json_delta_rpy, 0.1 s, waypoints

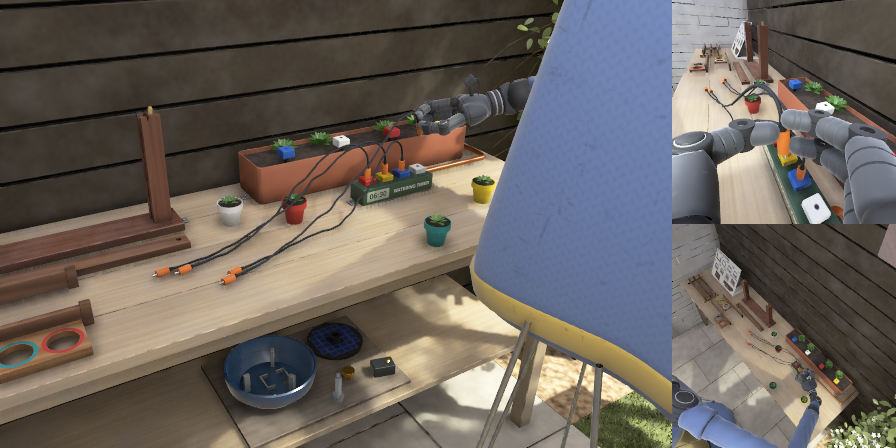R 734 -578 195, 64 72 -27, 75 -67 0, 4, tips 0 -16 158, 15 6 161, -15 16 160. Base. Camera -83 630 687, 59 -66 -47, -74 -67 2

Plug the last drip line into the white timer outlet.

{"arm": {"position": {"x": 10.4, "y": -18.4, "z": -11.6}, "rotation": {"roll": 5.4, "pitch": -2.8, "yaw": -0.8}, "grip": 0.00, "thumb": {"thumb_x": 0.0, "thumb_y": 18.7, "thumb_z": -11.2}, "index": {"index_x": 0.0, "index_y": -16.1, "index_z": -10.4}, "middle": {"middle_x": 0.0, "middle_y": -16.8, "middle_z": -9.2}}, "base": {"forward": 0.1, "left": 0.1, "turn_left": 0.0}}
